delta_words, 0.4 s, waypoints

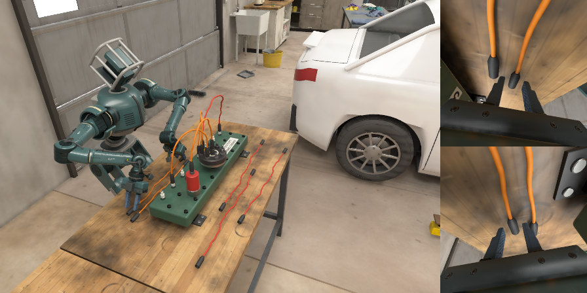R -416 959 1058, -20 87 -45, 92 0 -40, 36. L -238 961 1451, 21 86 46, -91 -1 41, 36. Base. Camera 990, -1 53 85, 100 2 0

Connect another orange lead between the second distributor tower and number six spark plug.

R left 2 down 16 near 4 tipaway 0 L right 2 down 14 away 4
